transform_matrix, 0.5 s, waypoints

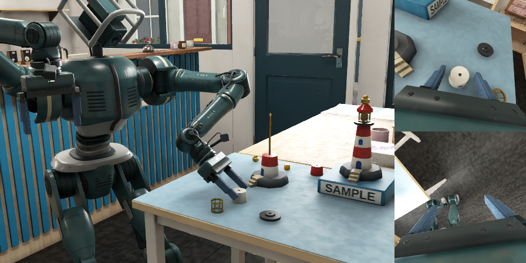R 411 -298 275, 0 0 -100, 0 -100 0, 110. L 554 164 33, 68 35 -64, 46 -89 0, 68. Base. Camera 1436 -620 497, -78 57 -24, 59 80 -3
right matrix: 1.000 0.000 0.000 0.411 0.000 -1.000 0.001 -0.298 0.000 -0.001 -1.000 0.275; gripper: 0.110
left matrix: 0.574 0.458 0.679 0.554 0.292 -0.889 0.353 0.164 0.765 -0.004 -0.644 0.033; gripper: 0.068
base: 0.000 0.000 0.000

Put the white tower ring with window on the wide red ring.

left matrix: 0.573 0.458 0.680 0.554 0.293 -0.889 0.352 0.165 0.766 -0.003 -0.643 0.020; gripper: 0.028
